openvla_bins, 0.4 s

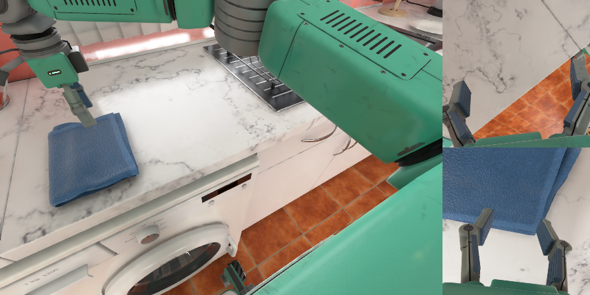R -295 -78 426, 0 65 76, -49 -66 57, 59. L -512 20 237, 0 66 76, 99 8 -7, 116. Base. Camera 1259, 0 -65 -76

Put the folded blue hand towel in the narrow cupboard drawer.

119 153 153 127 128 128 130 128 128 128 128 128 128 254 128 128 128
